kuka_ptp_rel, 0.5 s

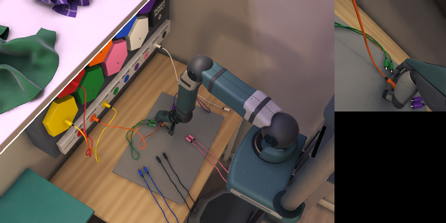R joints 13 80 98 -35 -5, 557 -100 4, 0 -5 -100, 99 -15 1, 2, tips 18 34 106, 18 58 108, 7 44 64. Torso joints 836. Base. Camera 95 681 1493, 27 -48 -83, -86 -51 1

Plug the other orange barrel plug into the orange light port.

PTP_REL {A1 -2.28, A2 2.34, A3 1.77, A4 -12.55, A5 -35.54}
GRIP(0.0)
SET_thumb({thumb_x 0.2, thumb_y -1.2, thumb_z 1.2})
SET_index({index_x -0.1, index_y 1.4, index_z 1.8})
SET_middle({middle_x 0.0, middle_y -0.2, middle_z 4.4})
